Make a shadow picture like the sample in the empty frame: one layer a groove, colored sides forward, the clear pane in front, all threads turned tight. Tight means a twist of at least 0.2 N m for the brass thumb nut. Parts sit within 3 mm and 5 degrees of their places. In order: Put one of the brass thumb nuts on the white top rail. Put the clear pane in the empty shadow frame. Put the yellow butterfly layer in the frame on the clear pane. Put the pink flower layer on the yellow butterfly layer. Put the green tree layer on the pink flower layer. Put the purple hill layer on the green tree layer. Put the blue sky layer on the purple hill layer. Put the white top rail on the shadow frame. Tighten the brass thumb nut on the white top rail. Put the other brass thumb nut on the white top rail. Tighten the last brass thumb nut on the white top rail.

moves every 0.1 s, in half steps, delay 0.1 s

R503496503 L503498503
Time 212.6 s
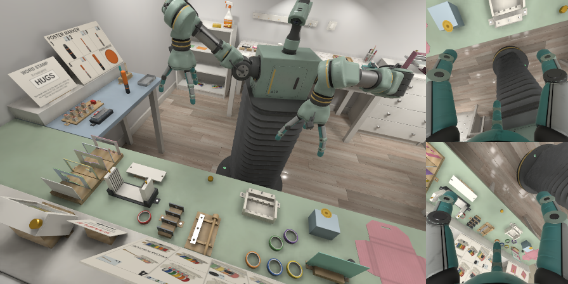C543 R480595421500600500600500500142t500418647i571541647m429541647e470545490 L588614382500600500400500500142t500582647i571459647m429459647e653568405

R503492503 L503492503
R503478503e501482494 L503478503e496484500
R501460503e501464494 L502460501e496464500
R501440503e503446495 L501442503e496446500
R503432503e503438493 L503432503e495438502
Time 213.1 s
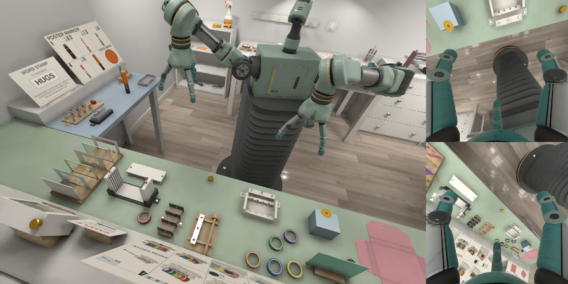C543 R480591421500600500600500500142t500418647i571541647m429541647e470541491 L588610382500600500400500500142t500582647i571459647m429459647e653563406

R503434503e503440495 L503436503e496442500
R504438502e501440494 L503438503e496444500
R504442502e499444493 L502444501e496446498
R502454501e494450493 L502454501e497452497
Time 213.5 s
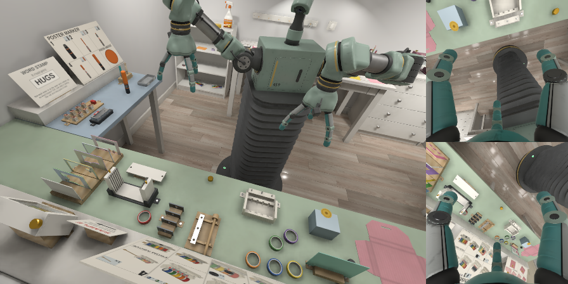C543 R480581421500600500600500500142t500418647i571541647m429541647e470531490 L588600382500600500400500500142t500582647i571459647m429459647e653553406

R501470503 L501470503
L503486503
hold
R503496503
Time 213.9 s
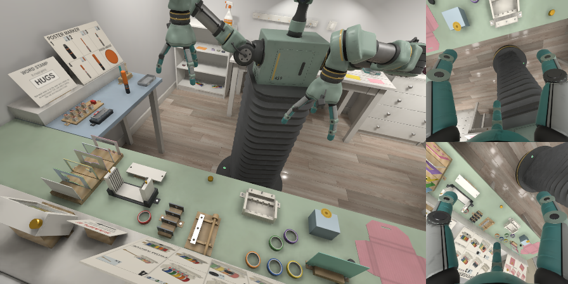C543 R480577421500600500600500500142t500418647i571541647m429541647e470527490 L588596382500600500400500500142t500582647i571459647m429459647e653550405

hold
hold
hold
B502501498
B509505492
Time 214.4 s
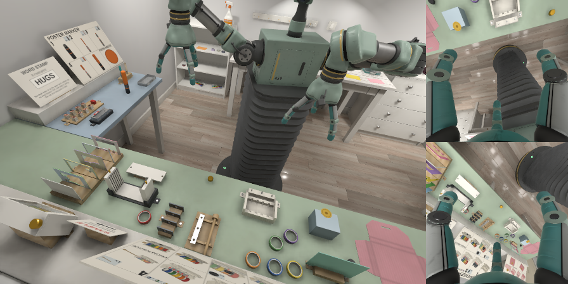C543 R480577421500600500600500500142t500418647i571541647m429541647e470527491 L588596382500600500400500500142t500582647i571459647m429459647e653549405

B520511484
B531517475
R510498489 B539521468
B546524463
